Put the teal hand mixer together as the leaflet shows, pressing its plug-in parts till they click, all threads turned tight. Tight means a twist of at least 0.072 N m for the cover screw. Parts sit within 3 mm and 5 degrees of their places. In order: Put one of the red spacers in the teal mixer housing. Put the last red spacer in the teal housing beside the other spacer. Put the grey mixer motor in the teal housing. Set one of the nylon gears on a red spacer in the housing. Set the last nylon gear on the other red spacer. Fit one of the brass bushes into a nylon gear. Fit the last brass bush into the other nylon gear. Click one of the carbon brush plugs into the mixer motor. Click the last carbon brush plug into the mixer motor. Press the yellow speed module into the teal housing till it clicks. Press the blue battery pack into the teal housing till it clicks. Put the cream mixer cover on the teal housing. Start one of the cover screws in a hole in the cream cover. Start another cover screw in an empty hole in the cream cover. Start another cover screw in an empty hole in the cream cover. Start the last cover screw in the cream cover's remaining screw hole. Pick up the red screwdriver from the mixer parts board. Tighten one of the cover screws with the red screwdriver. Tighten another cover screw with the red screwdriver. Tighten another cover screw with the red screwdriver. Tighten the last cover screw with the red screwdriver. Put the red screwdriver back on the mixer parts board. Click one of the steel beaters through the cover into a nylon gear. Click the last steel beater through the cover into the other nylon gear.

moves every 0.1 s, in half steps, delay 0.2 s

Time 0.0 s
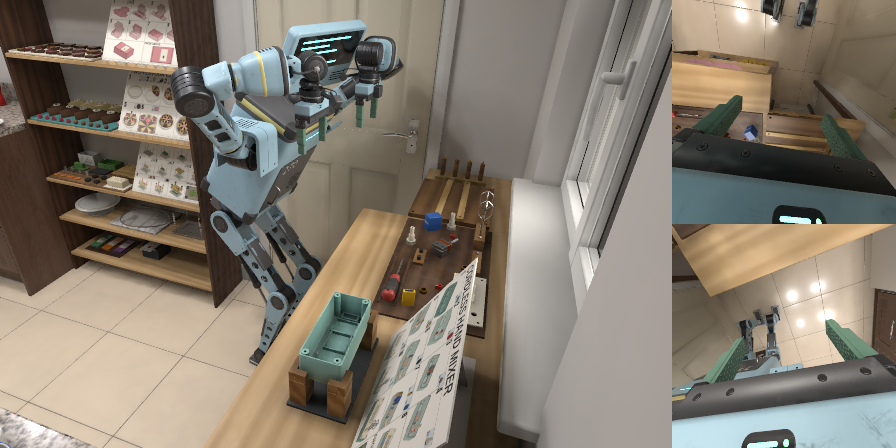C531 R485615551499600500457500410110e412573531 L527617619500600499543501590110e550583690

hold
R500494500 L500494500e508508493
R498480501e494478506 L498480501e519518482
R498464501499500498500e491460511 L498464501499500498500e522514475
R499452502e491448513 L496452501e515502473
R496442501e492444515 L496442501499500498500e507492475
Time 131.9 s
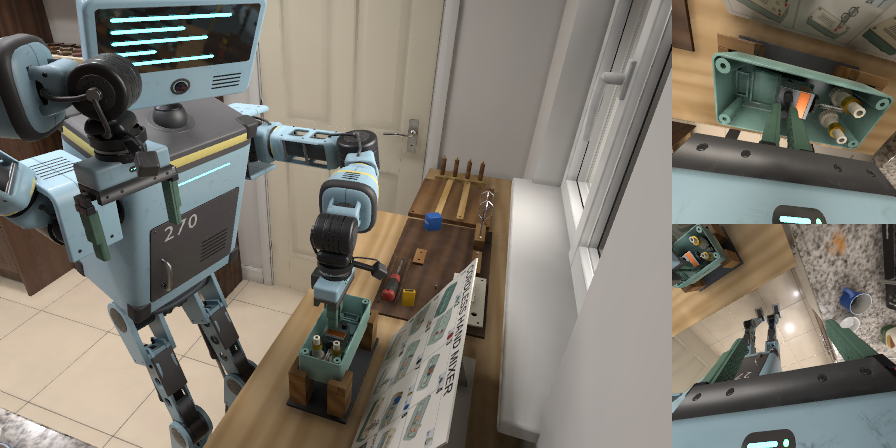C531 R429591388499600500445500417110e353543385 L501663424500600501466501406010e515600499

L500526500
hold
hold
L500512500
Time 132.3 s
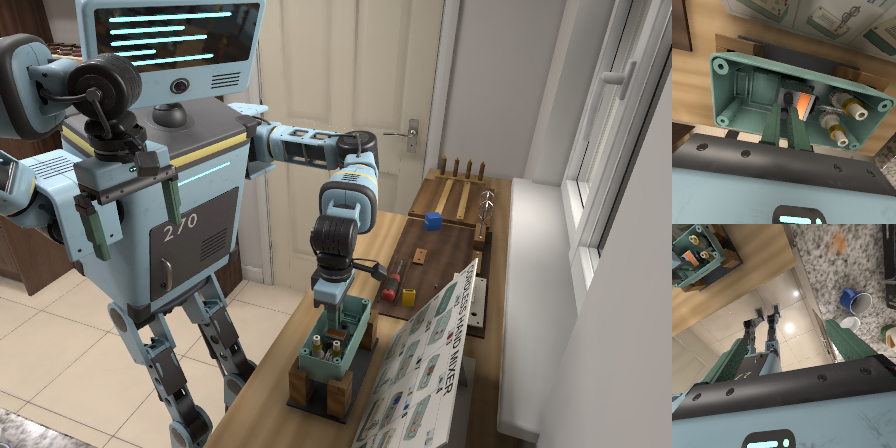C531 R429591389499600500445500417110e353543385 L501664424500600500466500406011e515600499

L500506500
L500500500
L500494500
hold
L500494500
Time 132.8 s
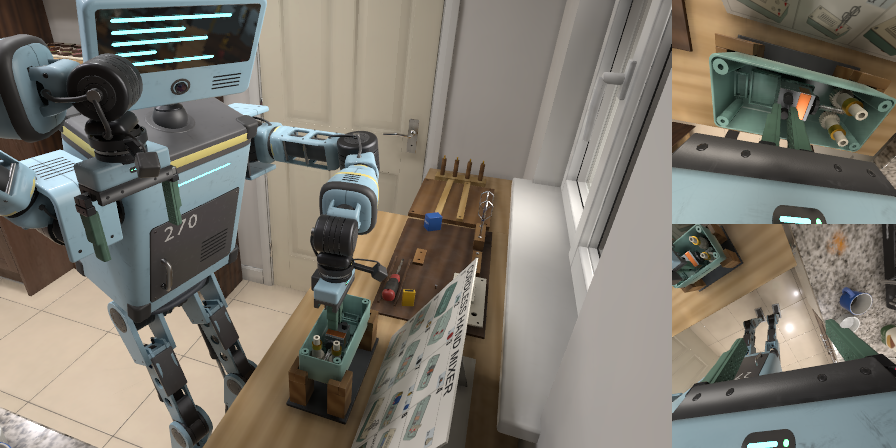C531 R429591388499600500445500417110e353543385 L501664424500600500466500406010e515601499

hold
hold
hold
L500502500
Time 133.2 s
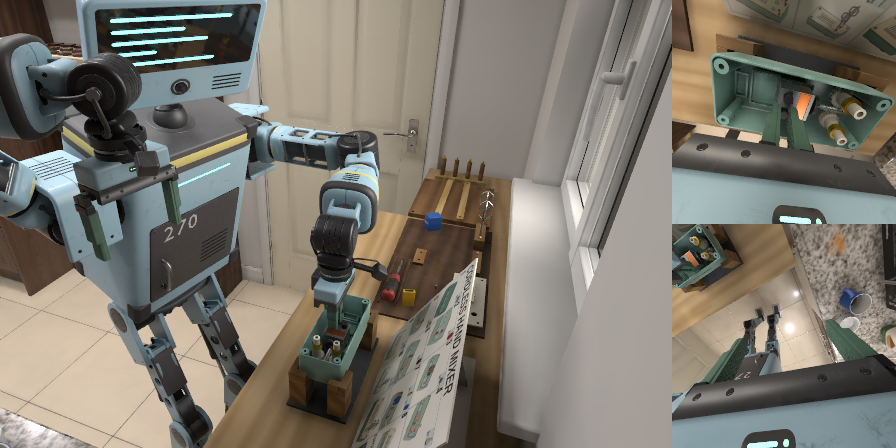C531 R429591388499600500445500417110e353543385 L501663424500600501466501406010e515600499

L500504500500500500510
L500502500500500500507
L500500500
hold
L500498500
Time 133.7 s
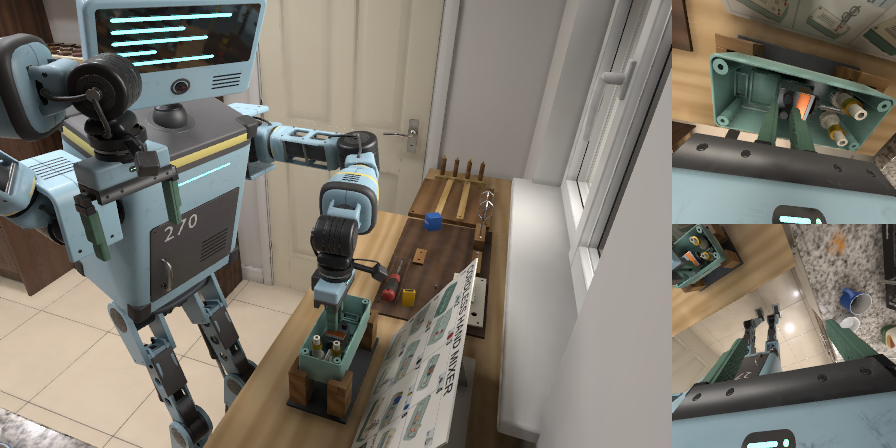C531 R429591388499600500445500417110e353543385 L501664424500600501466501406016e515600499

L500482500
L501464502500502500500
L510446512500514500500e503466516
L523442527501528502531
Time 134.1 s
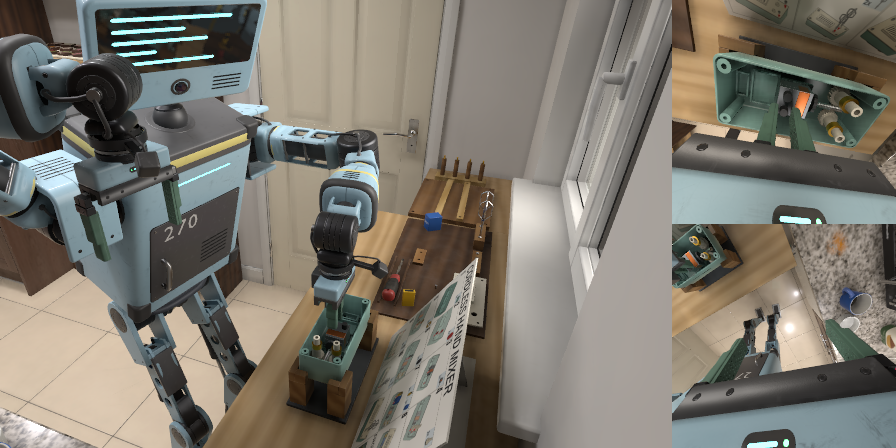C531 R429591388499600500445500417110e353543385 L502661424500600501466501406017e515600499

L548458548501540502500
L568490571501548502500
L581510582500554500500
L583524586500556500500
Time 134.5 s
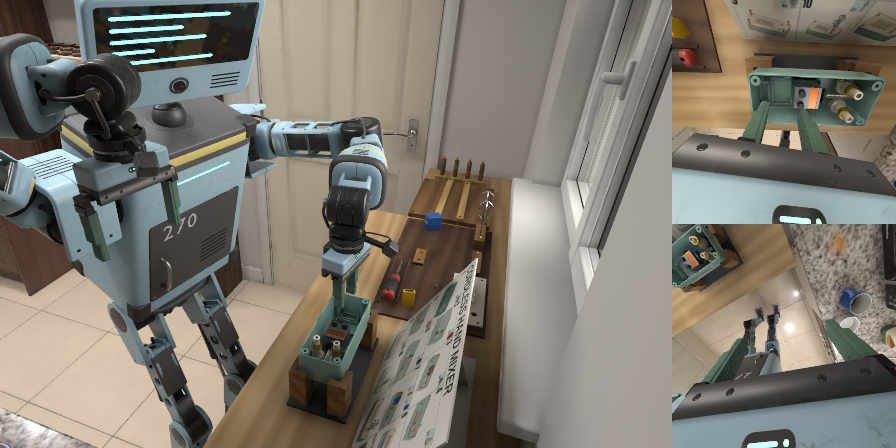C531 R429591388499600500445500417110e353543385 L509651432500600501445501417047e517594506

L580536584500554500500
L577542581500554500500
L577548581500556500500
L575550580501556502500
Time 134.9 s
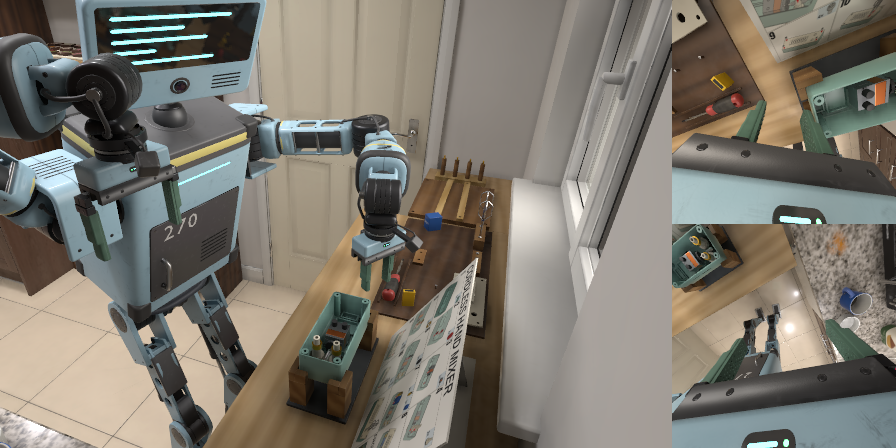C531 R429591388499600500445500417110e353543385 L527657450500600500416500446048e524598525

L573552576502554501500e504520561
L567552569502550499500e501518552
L552546553499540498500e500518540
L534534536500528500500
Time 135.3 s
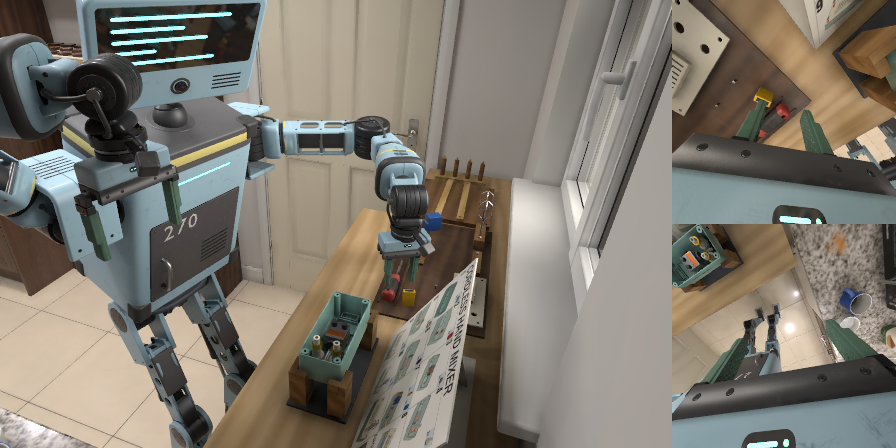C531 R429591388499600500445500417110e353543385 L543668467500600501401500484048e526603540

L516520518500516500500
hold
hold
hold
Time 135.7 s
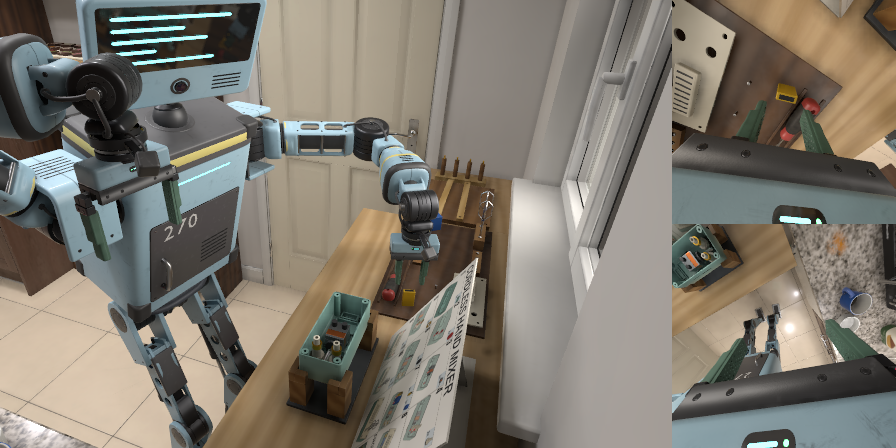C531 R429591388499600500445500417110e353543385 L549674474500600500400500502048e525607546

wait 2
L500512481500502500500
L500524465500504500500
L496526468
L498520480
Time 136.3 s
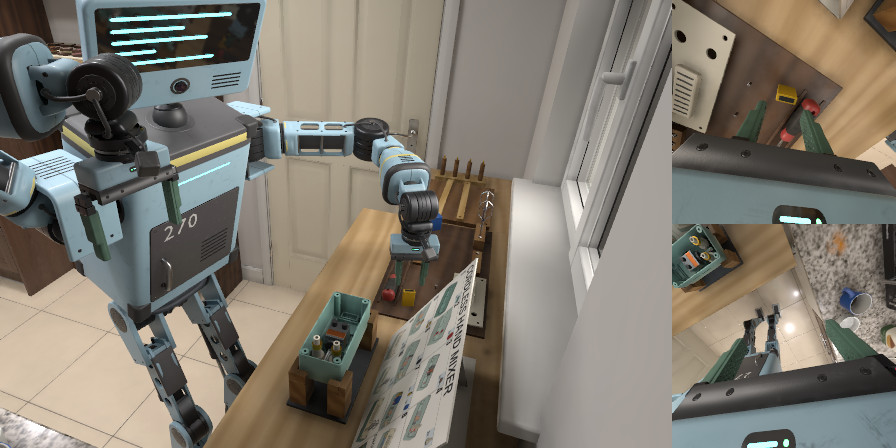C531 R429591389499600500445500417110e353543385 L549675473501600500400501502048e526607545

L500516492
L499514498
L500508500
hold
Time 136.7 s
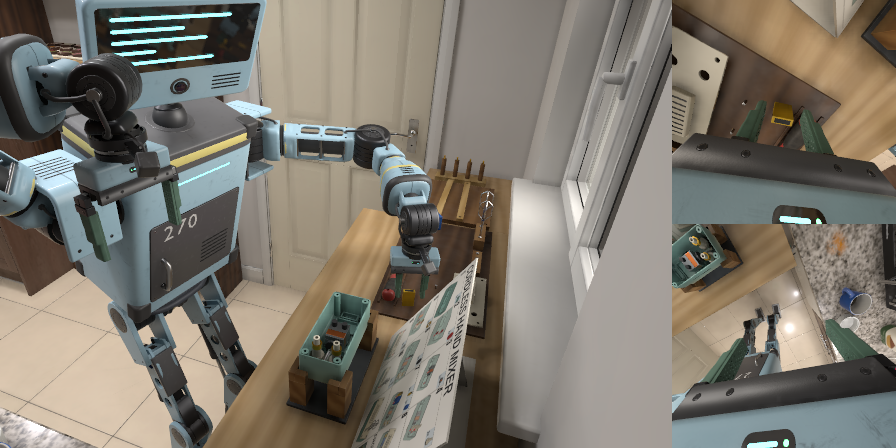C531 R429591388499600500445500417110e353543385 L549680468501600501400500504048e526610539

hold
L500500500499502502460
L500500500499502502460
L500500500500500500460
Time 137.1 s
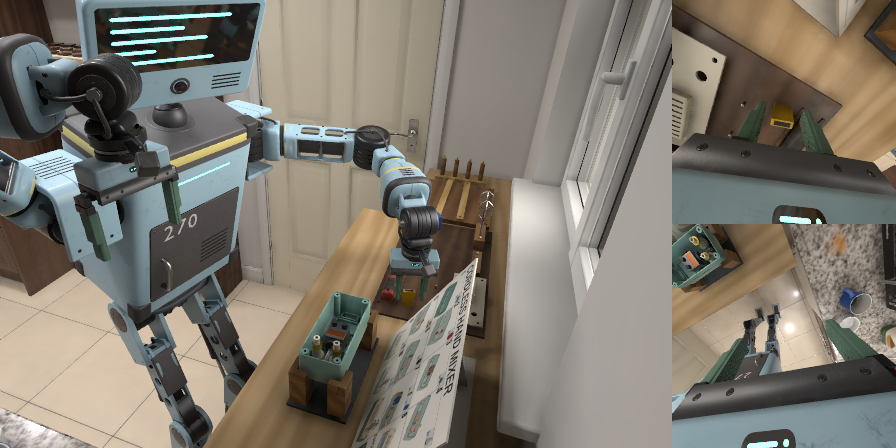C531 R429591388499600500445500417110e353543385 L549681468500600500400500504048e526610539

L500500500500498500466
L500500500500500500500
hold
hold
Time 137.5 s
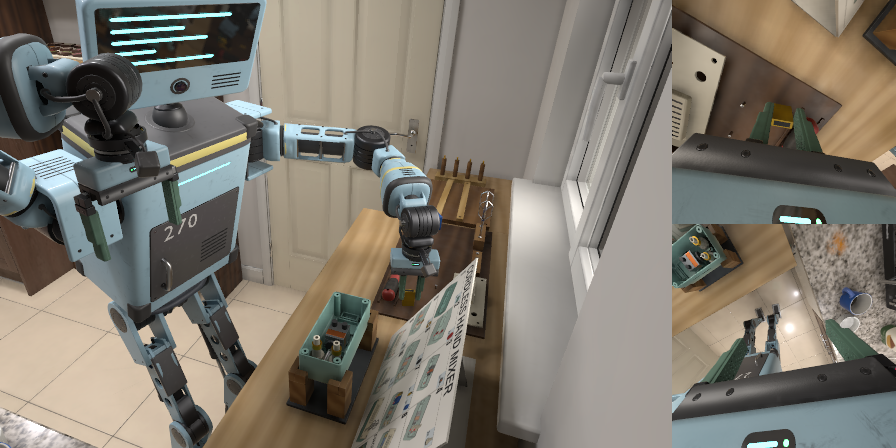C531 R429591388499600500445500417110e353543385 L549681468500600500400500504029e526610539

hold
L498486499
L491470492500502500500
L473454479500508500500
L450444465502512499500
L433434452500516500500
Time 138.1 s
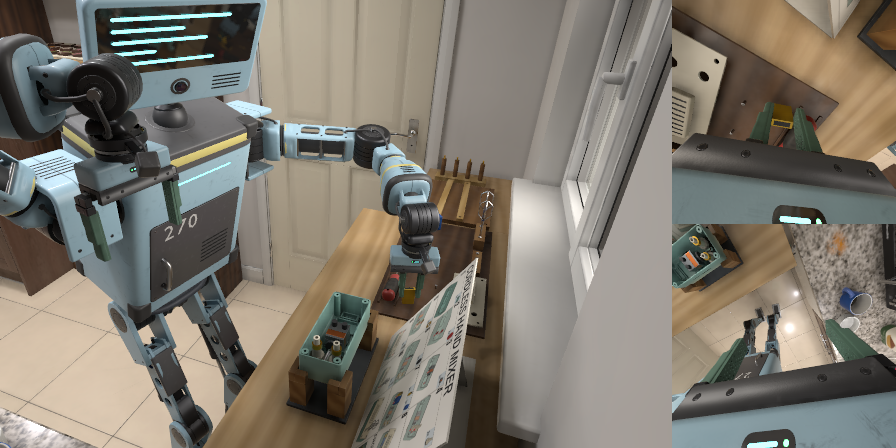C531 R429591388499600500445500417110e353543385 L548678467500600500400500505029e526609540

L422432444500518500500
L418434444500518500500
L418438444500518500500e490462447
L418442444501518502500
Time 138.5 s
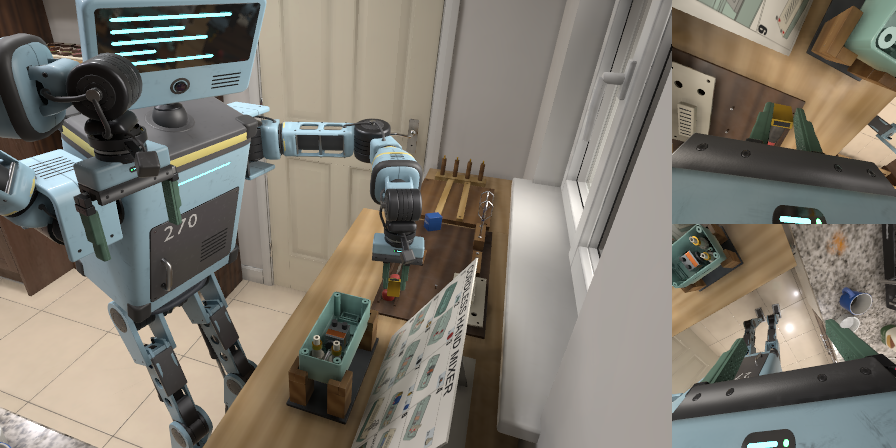C531 R429591388499600500445500417110e353543385 L534664457500600500401500516029e525603534

L422446444501518502500
L438464454500514500500
L455480470500508500500
L476492484
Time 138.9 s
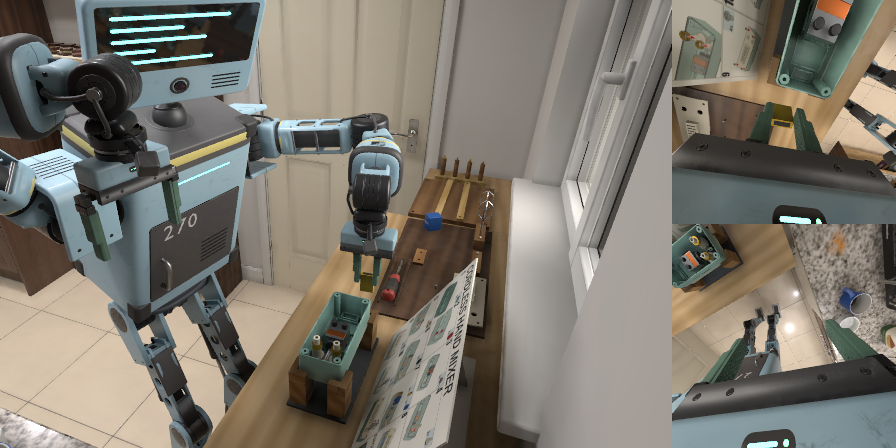C531 R429591388499600500445500417110e353543385 L517651445500600500405500530029e523596522

hold
hold
L501500502500502500500
L500500500
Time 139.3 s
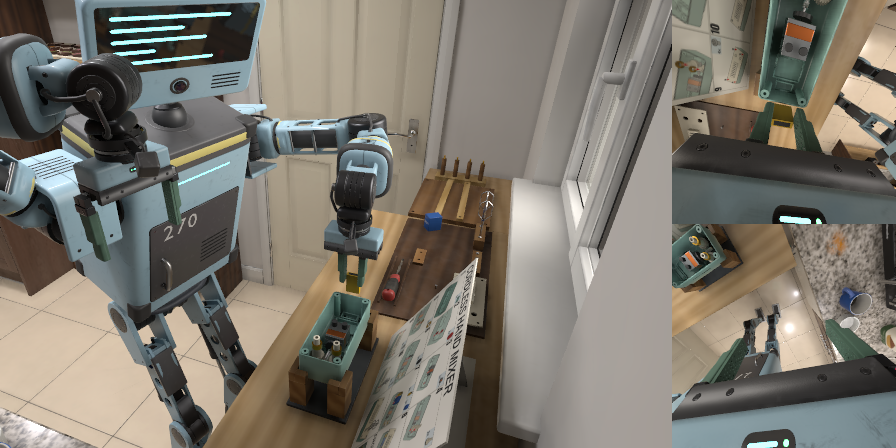C531 R429591388499600500445500417110e353543385 L511649440500600500406500533029e521594517

L500500500500500500500
L499500496
L494502481
L490508467
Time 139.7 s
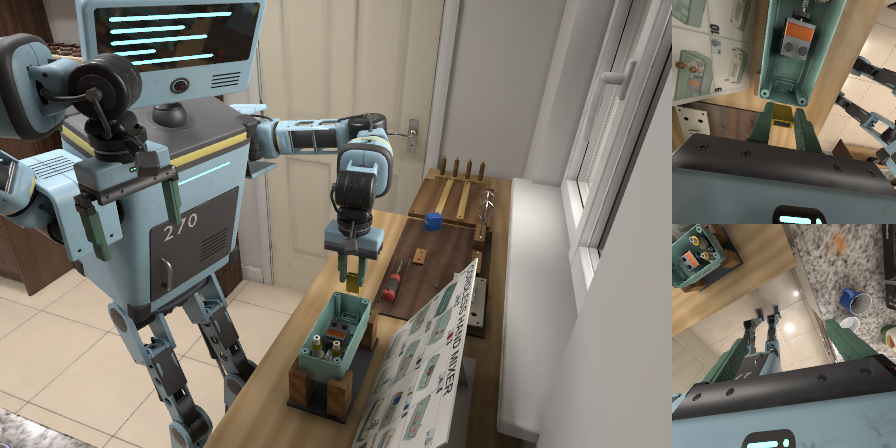C531 R429591388499600500445500417110e353543385 L511649441500600500406500534029e521594517

L492526475
L497544490
L500552500
L501550502
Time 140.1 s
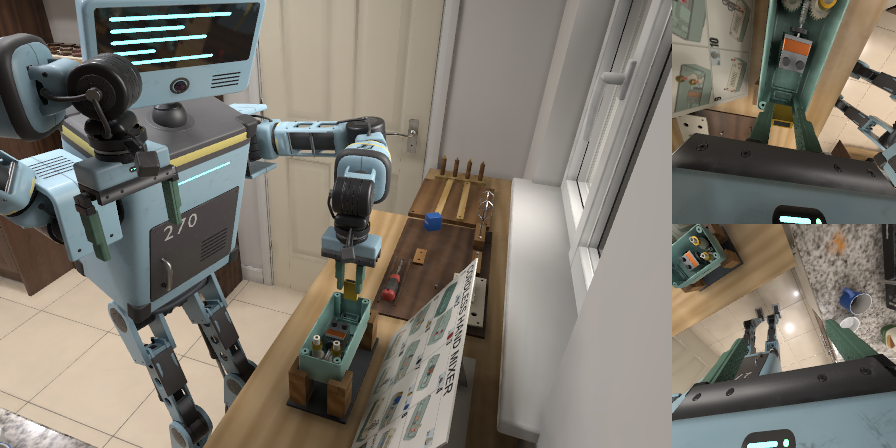C531 R429591388499600500445500417110e353543385 L509650436500600500406500534029e520596512

L501544502
L500536500
L500522500
hold
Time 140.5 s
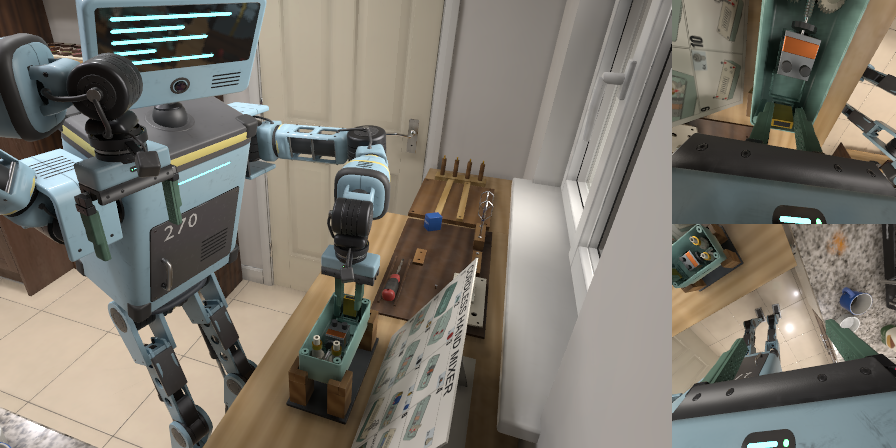C531 R429591388499600500445500417110e353543385 L509661436500600500406500534029e520601512

hold
hold
L500514500
L500520500
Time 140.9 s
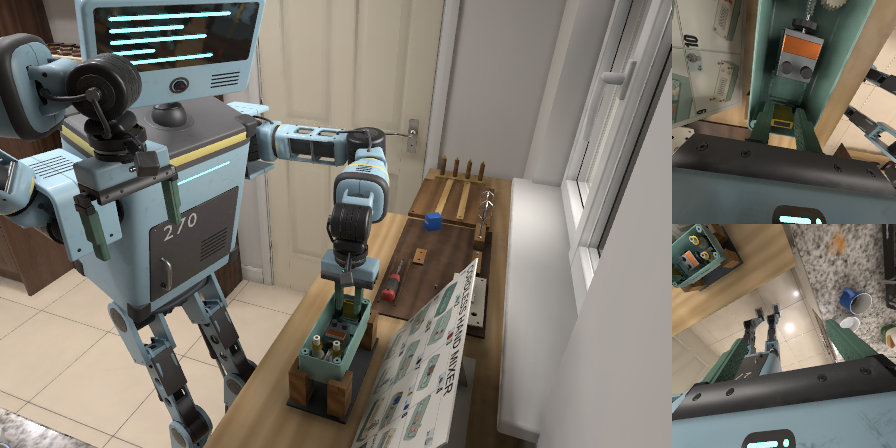C531 R429591388499600500445500417110e353543385 L509664436500600500406500534029e520602511

L502524499
L501524498
hold
L500522500
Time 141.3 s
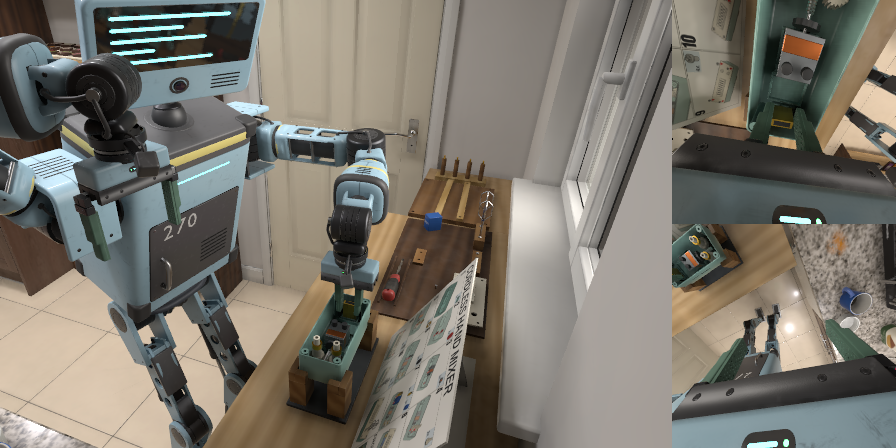C531 R429591389499600500445500417110e353543385 L509665436500600500406500534029e520603511

hold
hold
L500516500
L500508500
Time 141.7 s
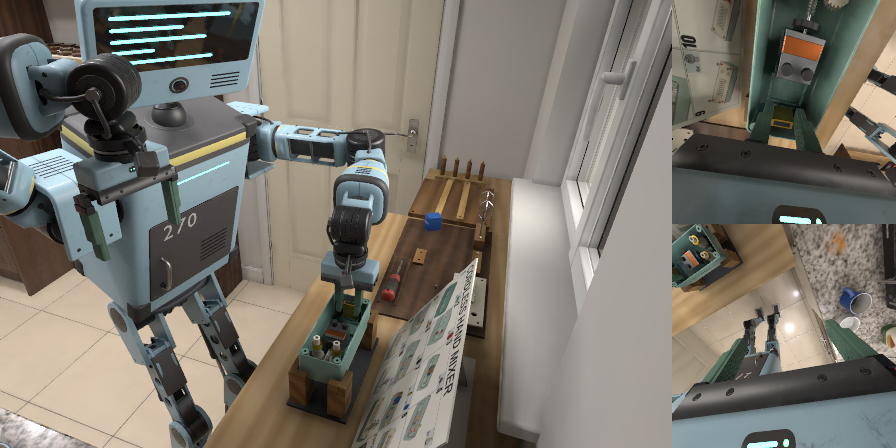C531 R429591389499600500445500417110e353543385 L509665436500600500406500534029e520603511

L500500500
L500494500
L500492500
hold
hold
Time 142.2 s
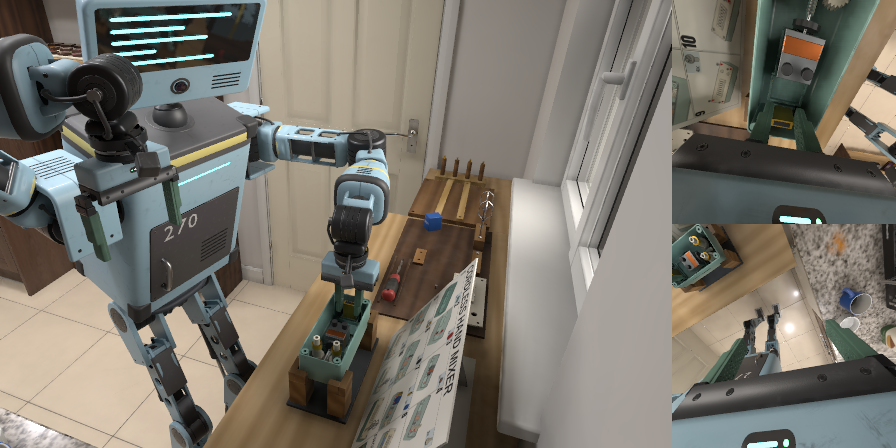C531 R430591388499600500445500417110e353543385 L509665436500600500406500534029e521603511

hold
L500502500
L500504500500500500510
L500504500500500500503
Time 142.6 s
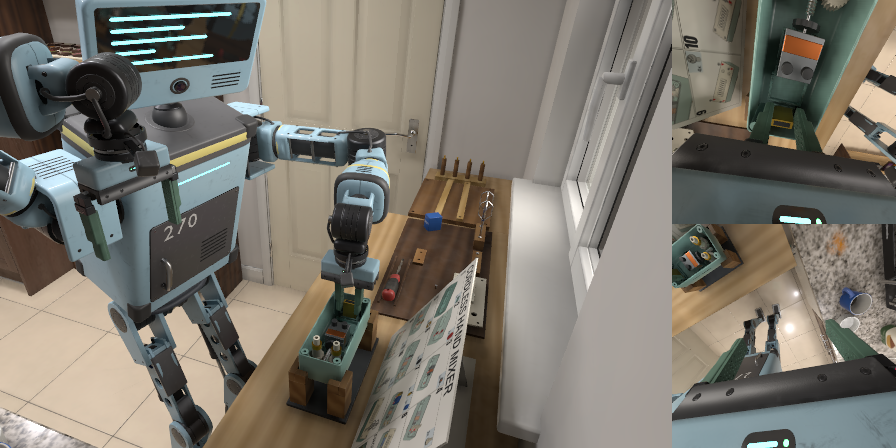C531 R429591388499600500445500417110e353543385 L509664436500600500406500534029e520602512

hold
hold
hold
hold
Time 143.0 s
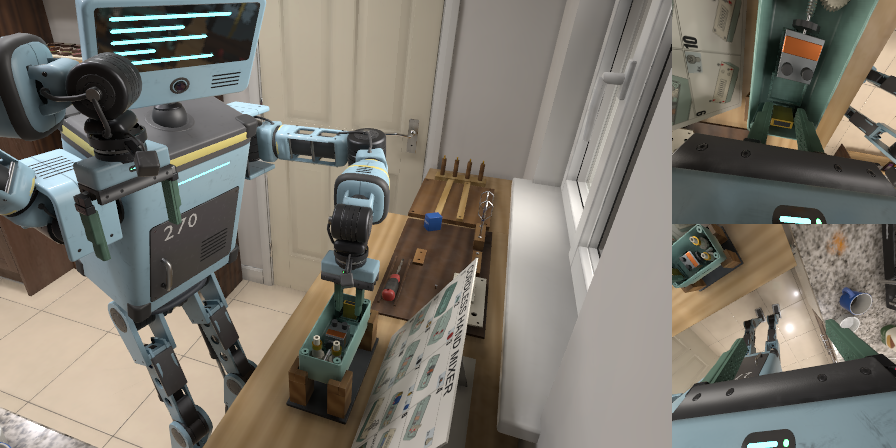C531 R429591388499600500445500417110e353543385 L509664436500600500406500534032e520603512

hold
L500482500
L500462500
L500440500e499462502
L501432504
L511450522500498500500
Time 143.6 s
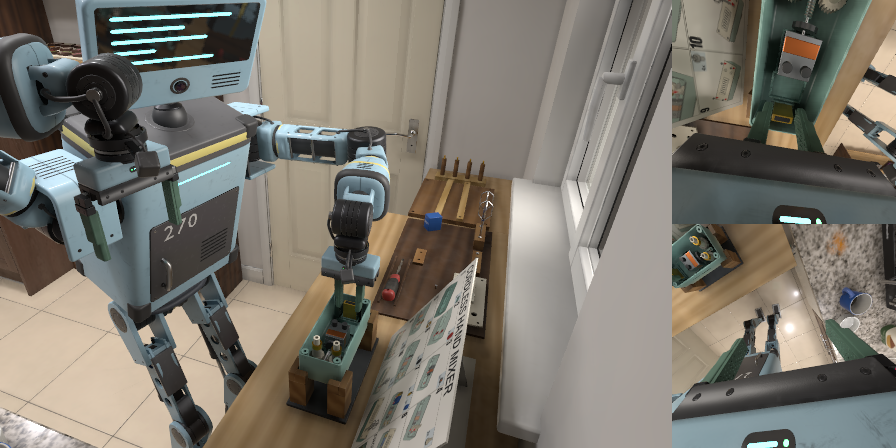C531 R429591388499600500445500417110e353543385 L509660436500600500406500534032e520601512

L524476543500494500533
L539498572500490500500
L549506592500488500500
L555512604501488502500
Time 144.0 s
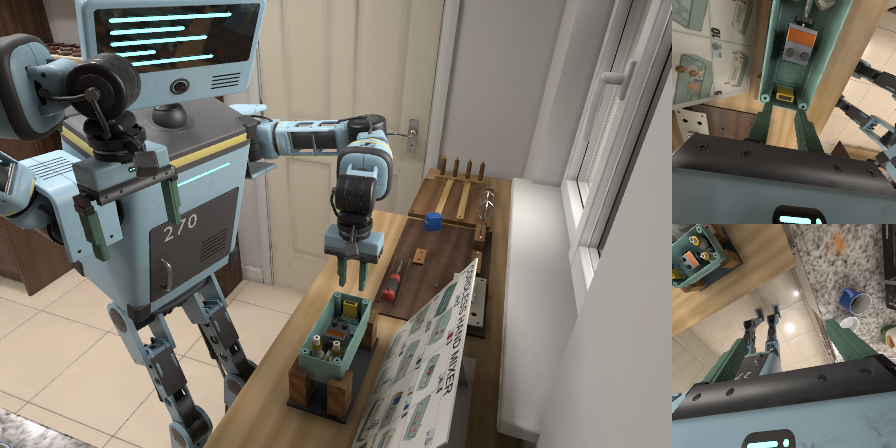C531 R429591388499600500445500417110e353543385 L512650440500600500405500532034e522595517

L556514606501488502500
L556514606500486500500e501506606
L557516606502486499500
L557516606502488499500
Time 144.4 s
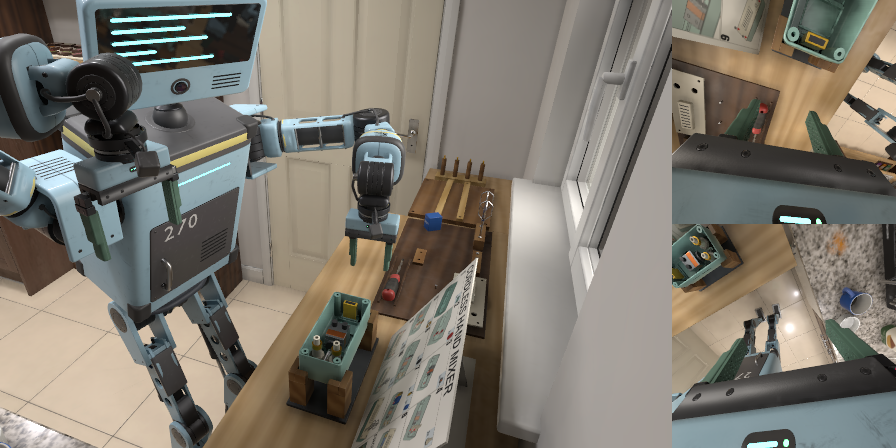C531 R429591388499600500445500417110e353543385 L523652462500600499403500523065e525597539

L556518608502488501500
L556516606500486500500
L556518606500486500500
L556518606500486500500e470508578
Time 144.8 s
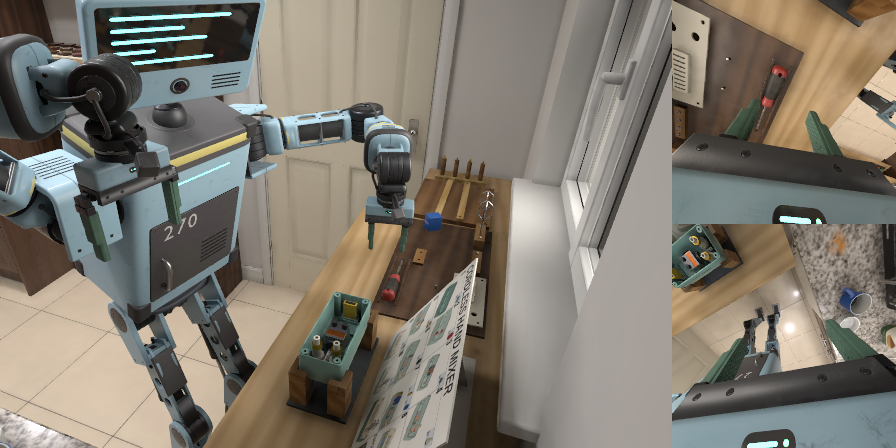C531 R429591388499600500445500417110e353543385 L535655486500600500401500513065e522599562

L557518606500488500500
L557518604502488499500
L555520604502486499500
L556520606500486500500
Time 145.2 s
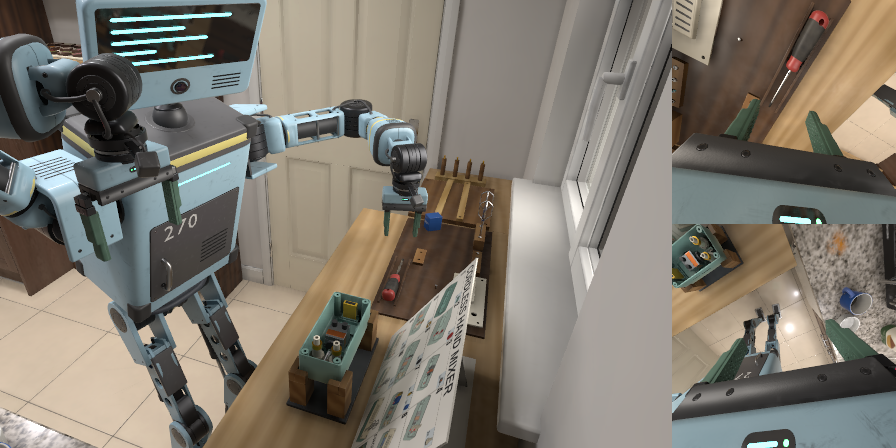C531 R429591388499600500445500417110e353543385 L547659509500600499400500503065e516602580

L557520606500486500500
L557520606502486499500
L555520604502488499500
L556522606500488500500
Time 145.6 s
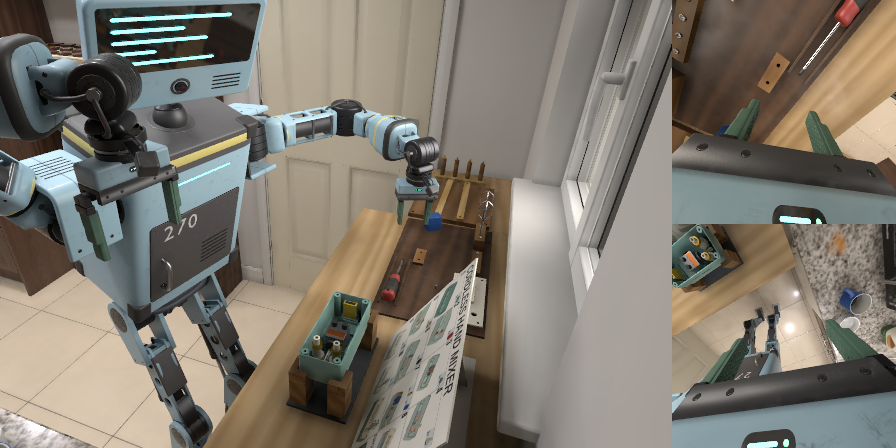C531 R429591388499600500445500417110e353543385 L560664533500600499400500493065e509605591

L556522606500486500500e491500511
L554522603502486499500e500498500
L552522595501488498500
L542524575501490498500
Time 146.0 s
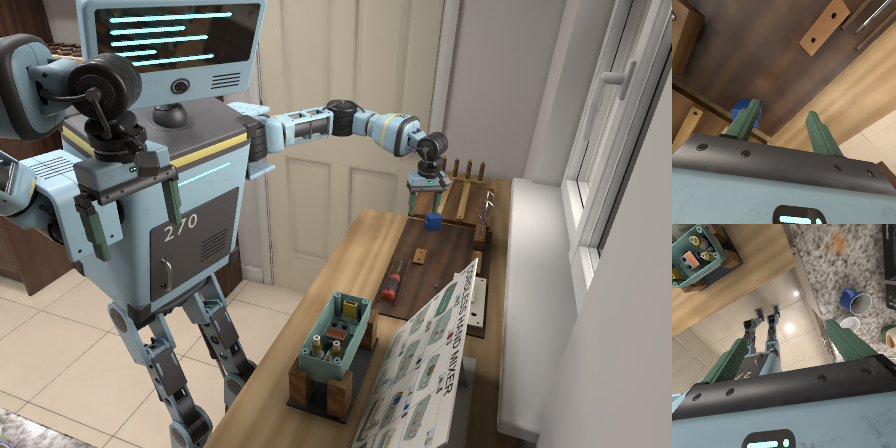C531 R429591388499600500445500417110e353543385 L570668553499600499401499484065e505606595

L528520552
L514510525500498500500
hold
hold
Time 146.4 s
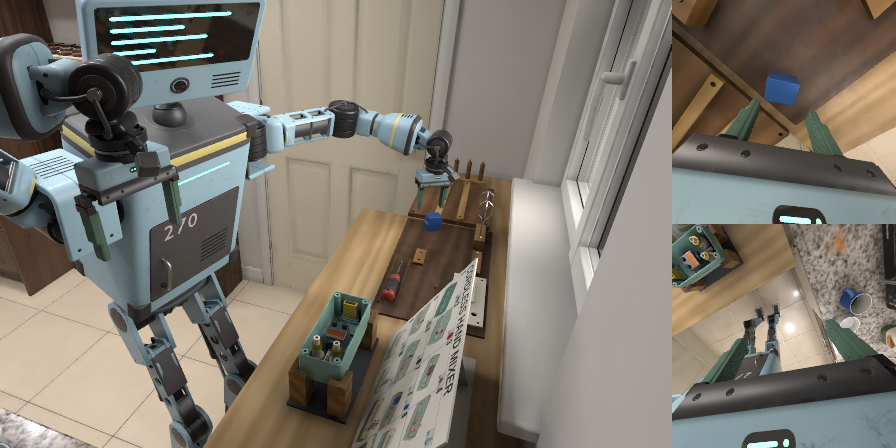C531 R429591388499600500445500417110e353543385 L580673573500600500403500476065e507607593

hold
hold
hold
L507514483
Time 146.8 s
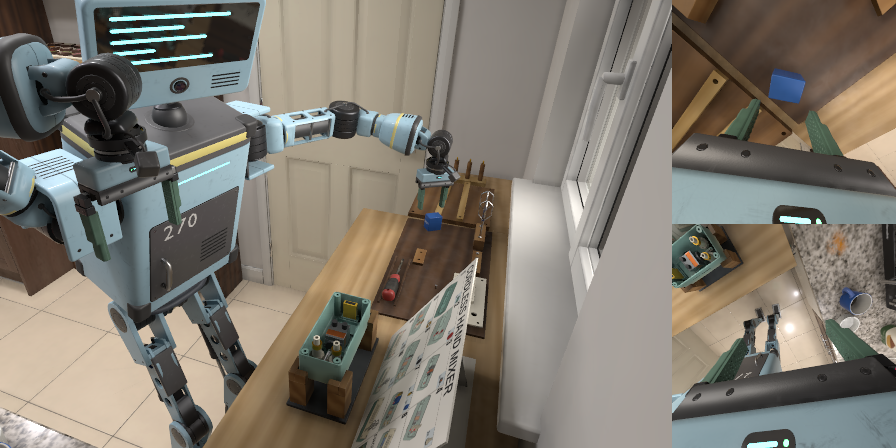C531 R429591388499600500445500417110e353543385 L581673574500600500403500475065e507608593

L513528467500498500500
L511532467
L507526481
L502520493
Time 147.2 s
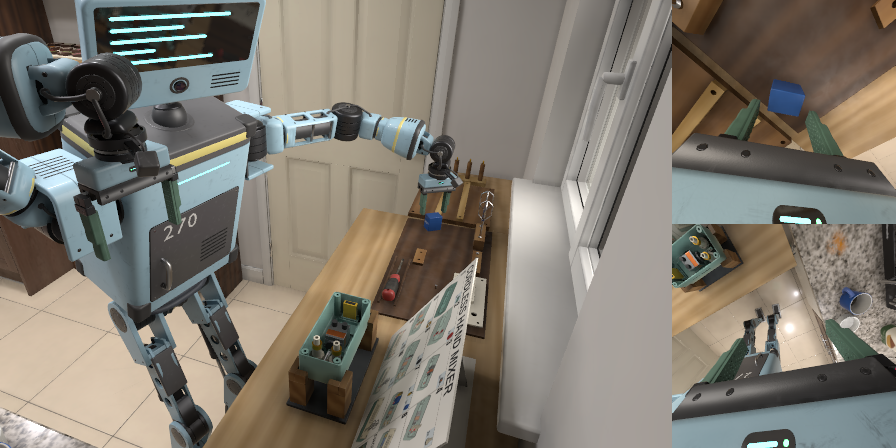C531 R429591388499600500445500417110e353543385 L582676570500600500403500475065e509608590

L501516498
L500510500
hold
hold
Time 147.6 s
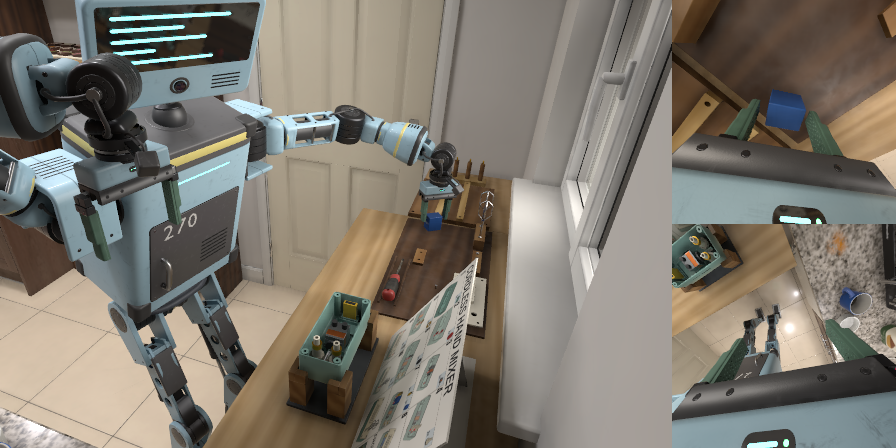C531 R429591388499600500445500417110e353543385 L583682568500600500403500474065e511610588

L500500500501500498460
L500500500501500498460
L500500500500500500460
L500500500498500501460
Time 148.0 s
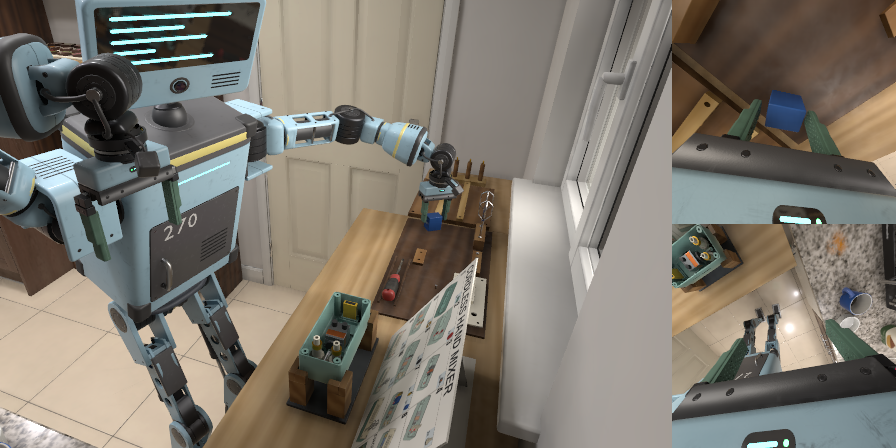C531 R429591388499600500445500417110e353543385 L583682568501600500403501474054e510610588

L500500500500500500490
L500500500500500500490
L500500500500500500490
hold
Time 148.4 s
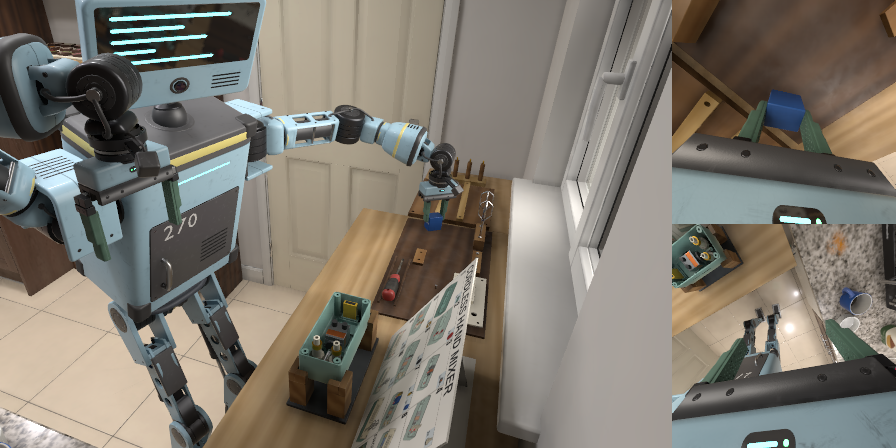C531 R429591388499600500445500417110e353543385 L583682568501600500403501474045e510610588

hold
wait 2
L499484496
L492466488500502500500
L476454463500504500500
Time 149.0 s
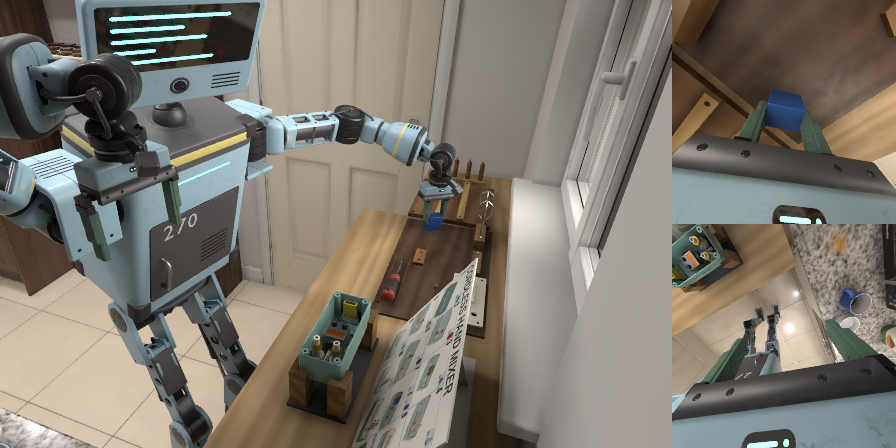C531 R429591388499600500445500417110e353543385 L583682568500600500403501474045e510610588

L457450440501506502500
L444450421501508502500
L437454411500510500500
L433460405500510500500e499486502
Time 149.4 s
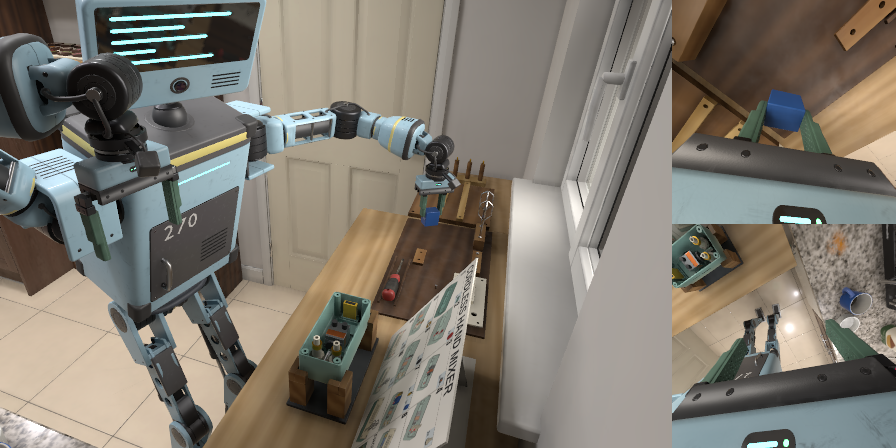C531 R429591388499600500445500417110e353543385 L577671558501600500402501478045e508607591

L433462403499510502500e506484492
L432464402499510502500
L432466402500508500500
L432470402500508500500
